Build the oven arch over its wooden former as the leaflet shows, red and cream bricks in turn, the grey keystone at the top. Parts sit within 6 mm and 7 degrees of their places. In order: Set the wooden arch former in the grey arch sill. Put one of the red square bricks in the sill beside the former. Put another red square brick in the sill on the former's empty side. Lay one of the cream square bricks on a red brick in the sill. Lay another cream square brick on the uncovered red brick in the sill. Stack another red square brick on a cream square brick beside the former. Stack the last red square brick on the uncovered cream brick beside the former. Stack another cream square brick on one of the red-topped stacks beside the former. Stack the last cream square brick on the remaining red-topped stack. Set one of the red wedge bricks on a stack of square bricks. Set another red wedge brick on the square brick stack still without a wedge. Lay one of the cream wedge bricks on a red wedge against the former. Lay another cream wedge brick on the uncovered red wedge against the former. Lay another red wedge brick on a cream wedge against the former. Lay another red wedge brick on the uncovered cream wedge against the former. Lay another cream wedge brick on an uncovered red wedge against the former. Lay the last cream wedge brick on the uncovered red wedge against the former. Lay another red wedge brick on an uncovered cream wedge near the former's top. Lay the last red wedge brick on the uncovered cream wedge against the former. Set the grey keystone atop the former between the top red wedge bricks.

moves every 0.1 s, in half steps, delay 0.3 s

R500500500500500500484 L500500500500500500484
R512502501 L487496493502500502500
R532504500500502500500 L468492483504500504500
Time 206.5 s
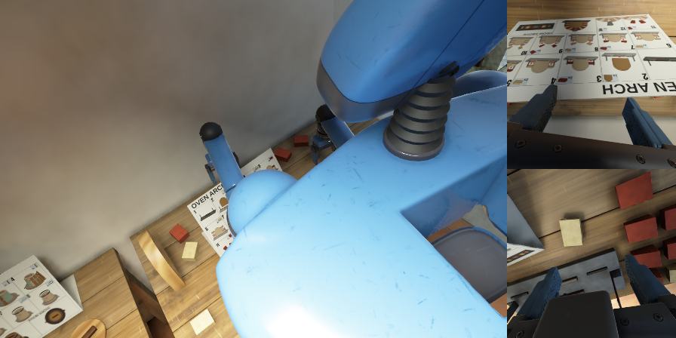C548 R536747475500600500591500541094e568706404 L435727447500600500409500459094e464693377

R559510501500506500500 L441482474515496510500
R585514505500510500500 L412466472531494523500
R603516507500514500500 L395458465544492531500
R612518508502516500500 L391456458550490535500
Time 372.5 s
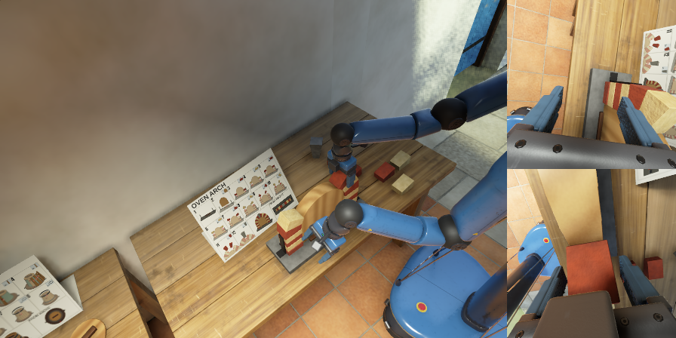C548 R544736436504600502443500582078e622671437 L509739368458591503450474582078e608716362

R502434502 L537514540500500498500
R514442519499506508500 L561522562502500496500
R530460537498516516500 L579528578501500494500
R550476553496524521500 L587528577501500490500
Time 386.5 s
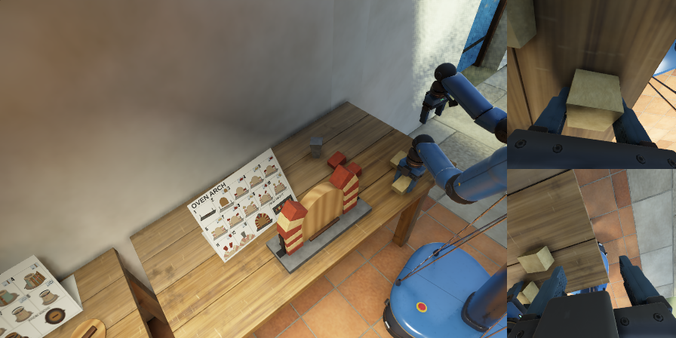C548 R660755524500600500590500545078e694716454 L617794462479597485557500418059e628711395

L500474498
L500448498
L498436498500502500500
L493436491498504502500
L473438473496516502500
L452438451494532505500
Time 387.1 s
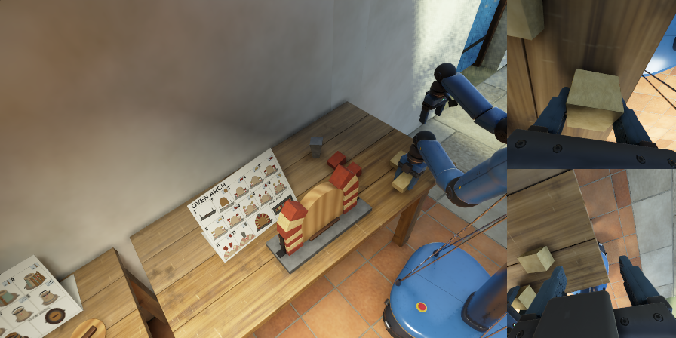C548 R659755524500600500590500545078e694716454 L617785461479597485556500417059e628713391

L434434433491544505500
L423426426487550506500
L415422427483554506500
L414422429481558508500
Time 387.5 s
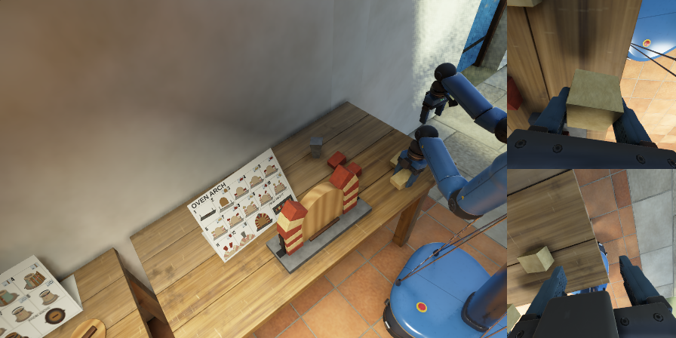C548 R660755524500600500590500545078e694716454 L608771452473596487537498407059e626716379

L412422431479560508500
L410420434475562507500
L408420436470564505500
L407422438468566506500
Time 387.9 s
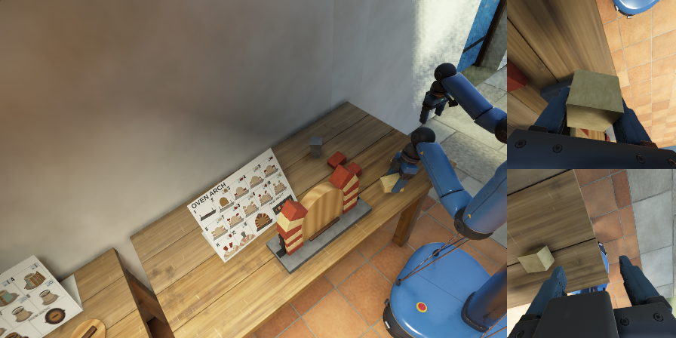C548 R659755523500600500590500545078e694716454 L589754436464593488495486401059e626718366

L403422442466566506500
L399422447462568504500
L400426453460568502500
L401430459458568503500
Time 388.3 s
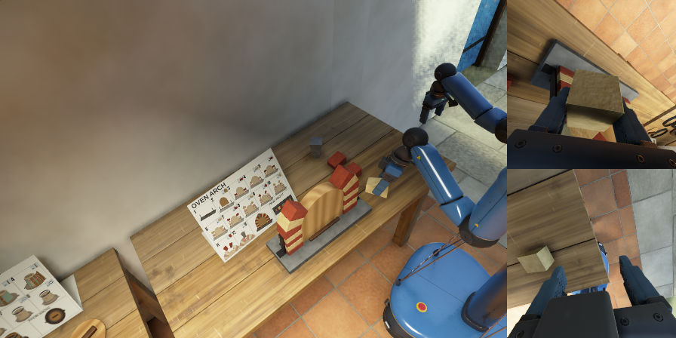C548 R659755523500600500590500545078e694716454 L569737422456589488450464421059e626718363

L401434465458566501500
L402440469456564499500
L403446475453564495500
L403452483453564493500
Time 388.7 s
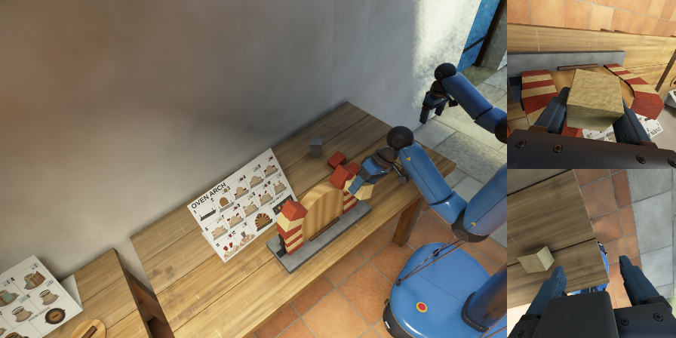C548 R659755523500600500590500545078e694716454 L548723412450585486420448469059e620717369

L406460488453562491500
L409468494451562489500
L411482500450560483500
L414498506449556480500
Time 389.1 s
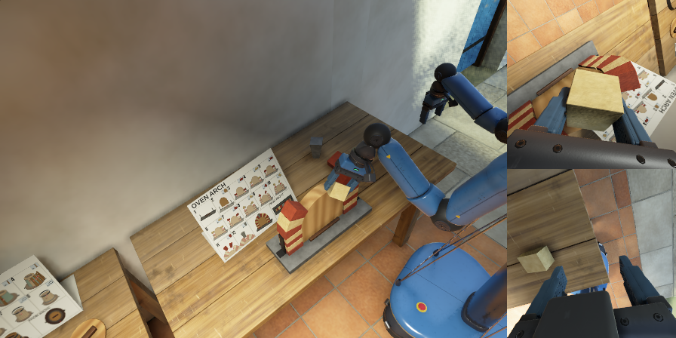C548 R659755523500600500590500545078e694716454 L527713407448583481416453528059e606714378

L423518511453552479500
L437536513461544478500
L461542510474528485500
L481536506487516491500
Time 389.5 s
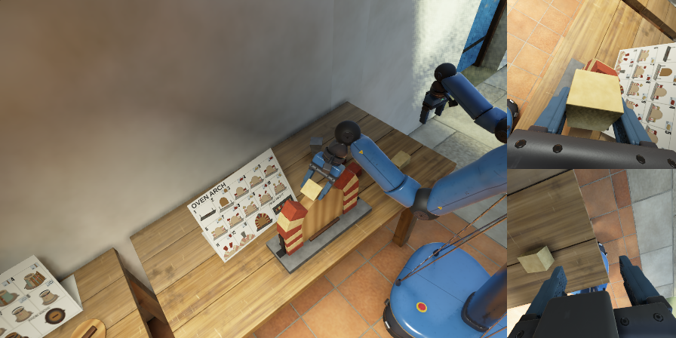C548 R659755523500600500590500545078e694716454 L509713407451583472433485573059e593708384

L494520503
L500504502498502500500
hold
hold
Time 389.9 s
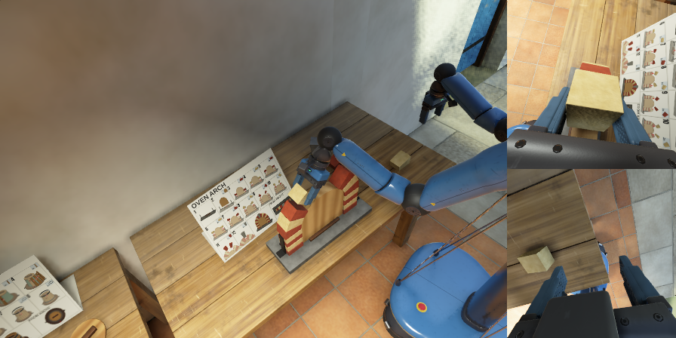C548 R659755524500600500590500545078e694716454 L503721408454583469444500583059e590706386

hold
hold
L502510502
L504520502
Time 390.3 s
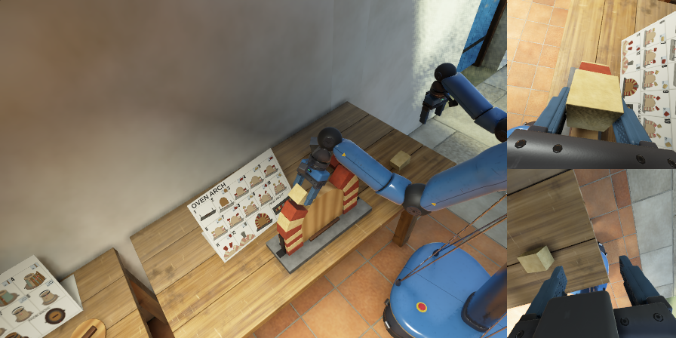C548 R659755524500600500590500545078e694716454 L503721408454583468444500583059e590706386

L504522500
L498518498
L496514496
L495508494
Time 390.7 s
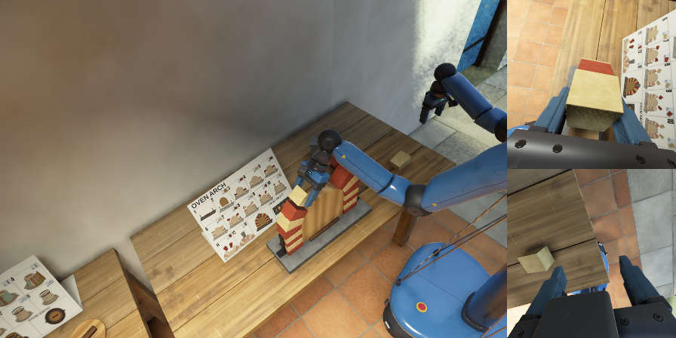C548 R659755523500600500590500545078e694716454 L504725409454583468444500583059e591707385

L496504496
L498504498500500500519
hold
hold
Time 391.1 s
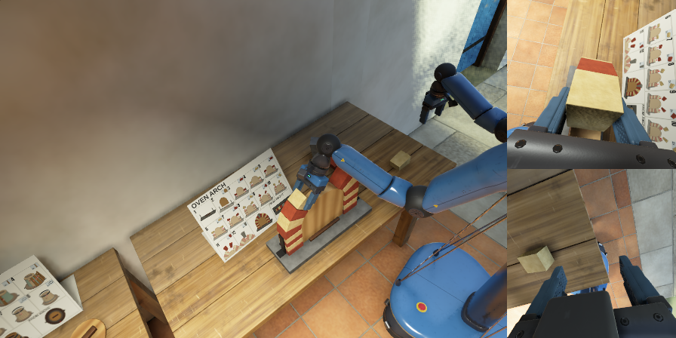C548 R659755524500600500590500545078e694716454 L502728408454583468444501583059e592707384

L500500498
hold
hold
hold
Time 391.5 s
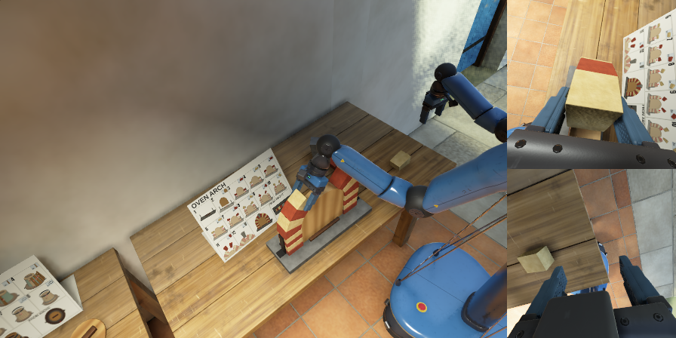C548 R660755524500600500590500545078e694716454 L502728408454583468444500583078e591707384

hold
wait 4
R487512487494506501500 L511482507
R471524471488514503500 L522464514
R457532459477528509500 L528452519
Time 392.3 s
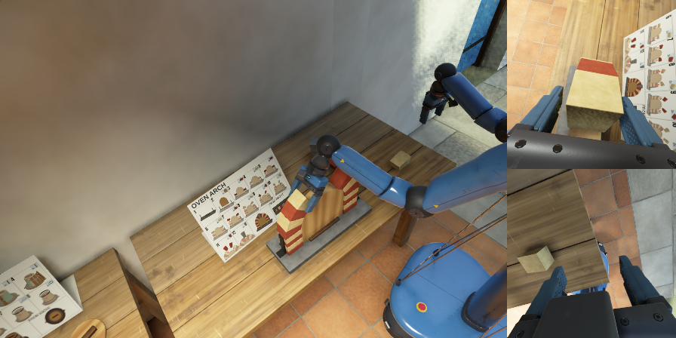C548 R659755523500600500590500545078e694716454 L502728408454583468444501583078e592707384

R450532451465542512500 L526446517
R453526455459552515500 L511442505
R458518463459556515500 L488442487502500500500
R462514466461558512500 L463440460504500498500
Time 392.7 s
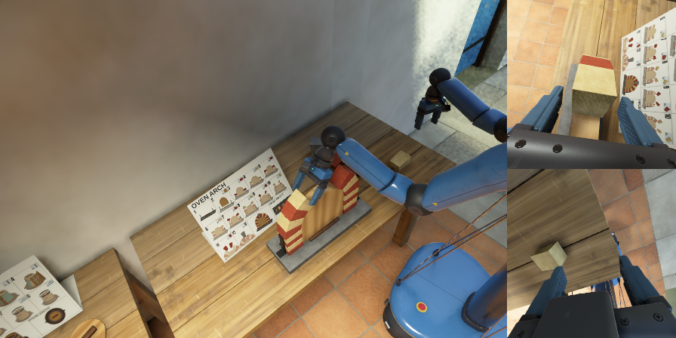C548 R651761515493598483596511524078e692716455 L508719411454583468444500583078e592707387

R464510470461558512500 L443442440506500497500
R467510472459558513500 L429462423
R467514476459556513500 L422484416500500500500
R465520478459556511500 L427494424496500502500
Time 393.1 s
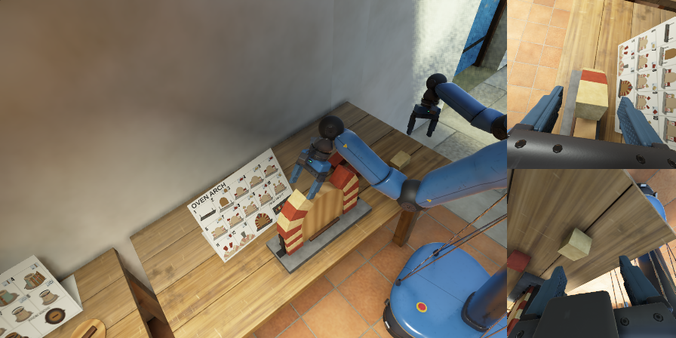C548 R642765507472588462595520477078e693716457 L501706404454584471444499583078e583702387

R466524480457554511500 L437492437494500503500
R466528480459548511500 L455490455
R468530483465540510500 L471490473
R474530487477528507500 L487494487498500502500
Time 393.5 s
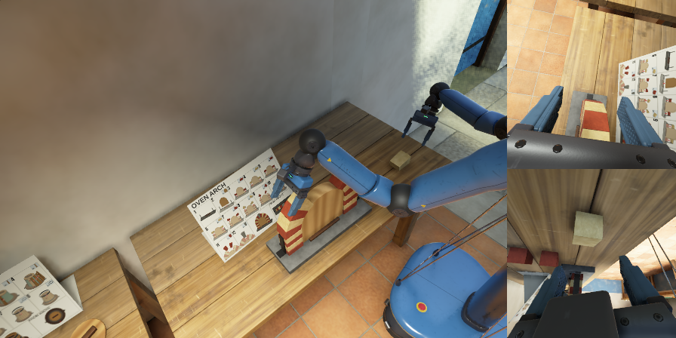C548 R635769502447571453574512434078e695716456 L485703387454583469444500583078e574698381

R481524490487518506500
R489514493492508503500
hold
hold
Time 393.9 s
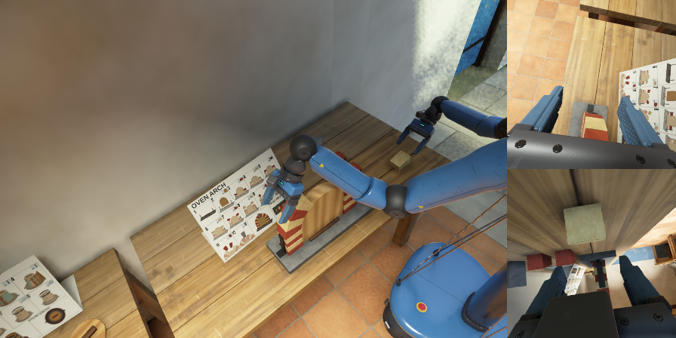C548 R629775499433558454557500418078e695716455 L481702383454583468444500583078e572697380

R502500500502500500500
hold
R500502500
R496518496
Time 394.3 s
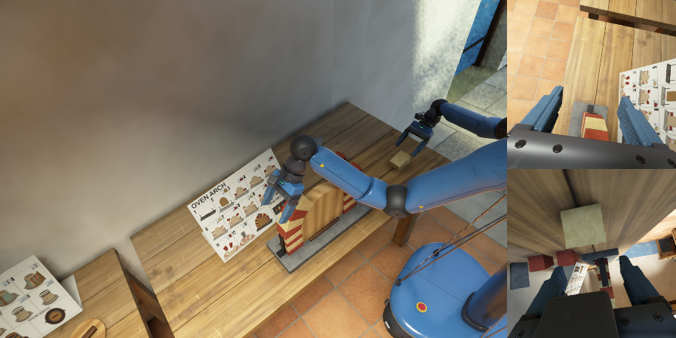C548 R628776499432557454556500417078e695716455 L481702383453583468444500583078e572697380

R489538493
R485552492
R485554492
R489548491
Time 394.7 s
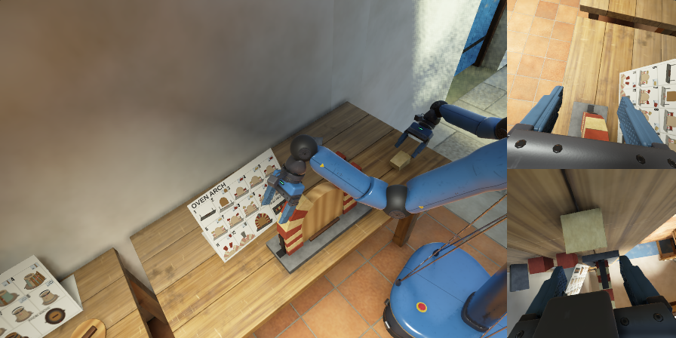C548 R627780498432557454556500417078e694716456 L481702383453583468444500583078e572697380

R491536493502500500464
R494522497
R498508498500500500500
R500502500
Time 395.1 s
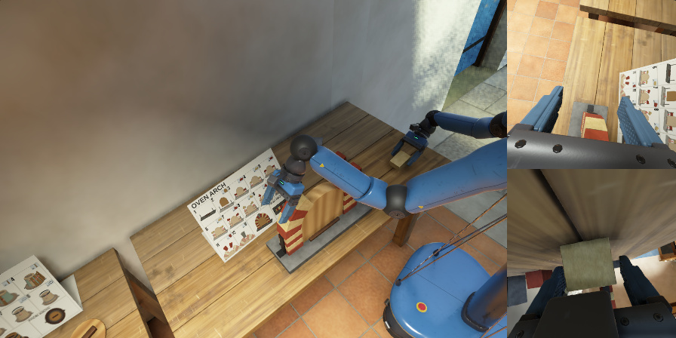C548 R624791496432557454556500417078e691715461 L481702383454583468444500583078e572697380

hold
hold
hold
hold
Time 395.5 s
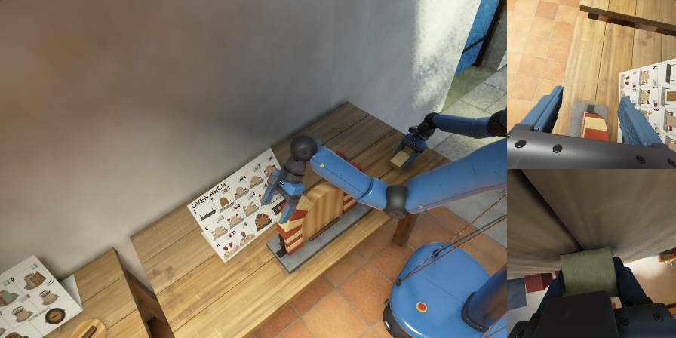C548 R624792496432557454556500417059e691714462 L481702383453583468444500583078e572697380

hold
R500476500
R500452500
R498438500
R495436494
R474438481500500500500
R450440467502500498500
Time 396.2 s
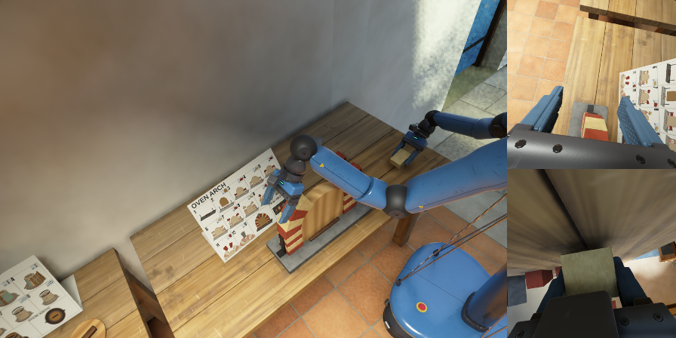C548 R624786496433558454556500417059e693716457 L481702383454583468444500583078e572697380

R433434455504500496500
R422424448504500496500
R420418447504500496500
R422416446503500494500
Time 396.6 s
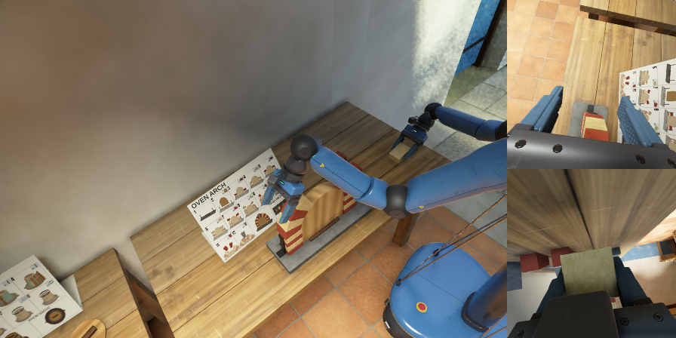C548 R616772491434560455556500417059e694717450 L481702383453583468444500583078e572697380

R422414446505500491500
R422414448507500491500
R422414448507500491500
R424414448507498489500
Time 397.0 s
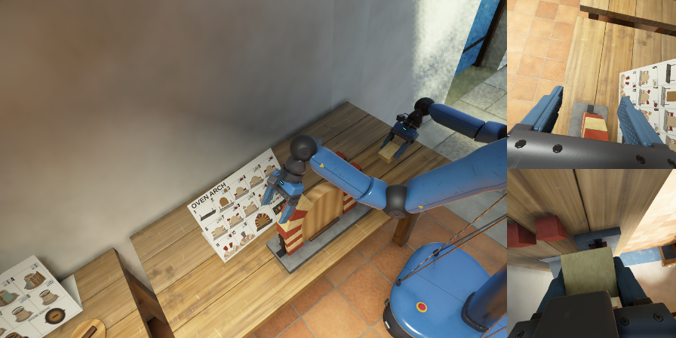C548 R599755479438565457556500417059e692717448 L481702383454583468444500583078e572697380

R424412448509498487500
R424414448510500485500
R426416446512500483500
R426420446512500481500
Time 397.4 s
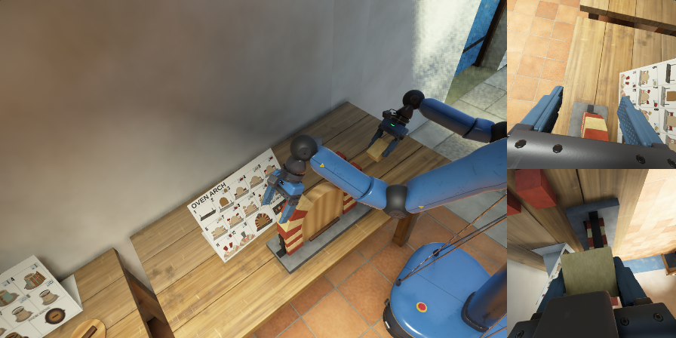C548 R582736467444573461557500418059e679714451 L481702383453583468444500583078e572697380

R427426446514500478500
R427436446515500476500
R427454444517500474500
R429470442519500474500
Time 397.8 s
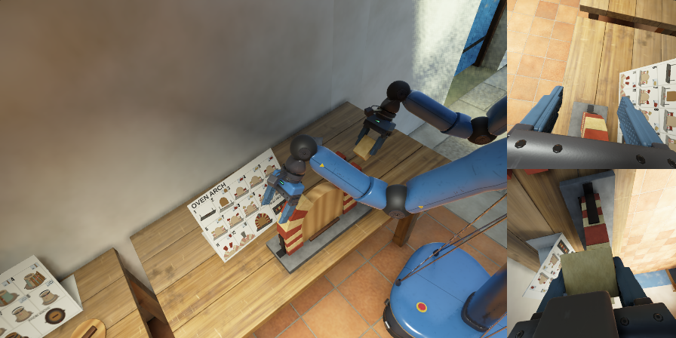C548 R565719455455584469556499417059e656705451 L481702383453583468444500583078e572697380

R435492445519500474500
R444512450517500476500
R451528455516500480500
R453538461512500485500
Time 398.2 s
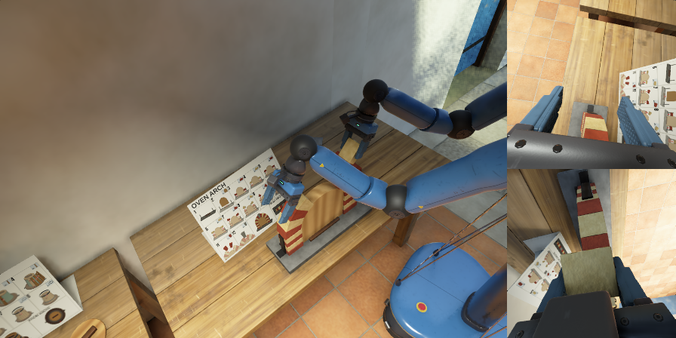C548 R549711442474595481556499417059e634688444 L481702383453583468444500583078e572697380

R464538470509500489500
R476532481505500493500
R489518491504500496500
R498506498
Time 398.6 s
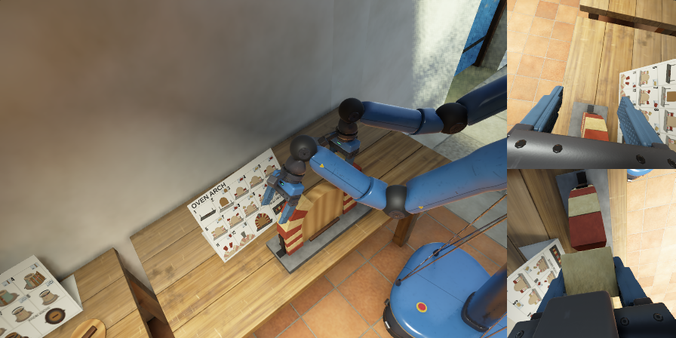C548 R538718432489599492556500417059e623673437 L481702383453583468444500583078e572697380

hold
R502498502
hold
hold
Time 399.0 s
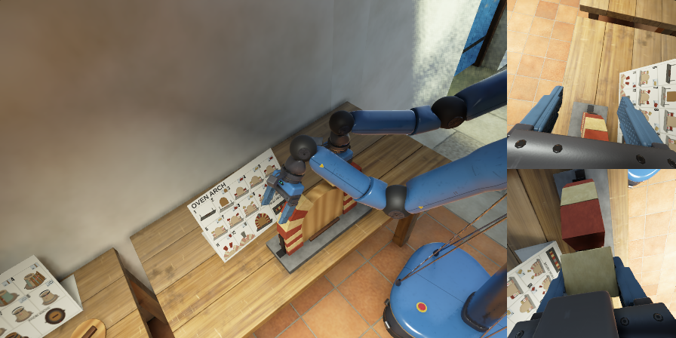C548 R536722430492600495556500417059e621669436 L481702383454583468444500583078e572697380

R498510498
R496520496
R500520498498500502500
R504516502
